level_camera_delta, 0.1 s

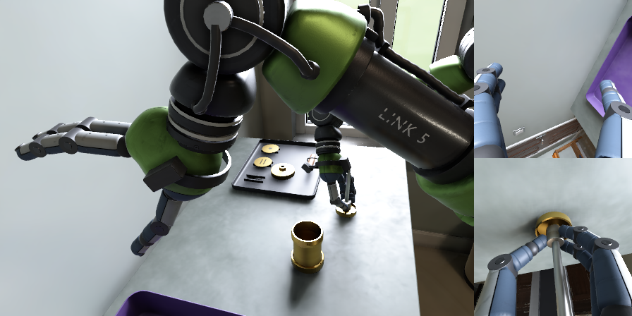R 221 564 660, 31 94 -15, 53 -4 85, 13, tips 0 -15 144, 12 16 146, -12 16 146. L -170 188 261, -88 46 15, 45 89 -8, 126, tips 0 75 145, 12 -74 147, -12 -74 147. Base. Camera 598, -6 51 86, 99 12 0

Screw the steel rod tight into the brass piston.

R501507501500543501487t500519490i500483493m500484494 L499500501500500500500 B500500500
